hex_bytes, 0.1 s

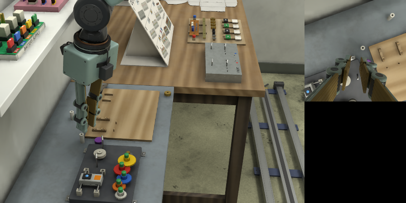R -185 654 947, -15 99 7, 55 2 83, 23. Base. Camera 759, 0 53 85, 100 0 0

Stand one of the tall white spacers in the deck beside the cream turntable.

87684A88381C847733DED800800800
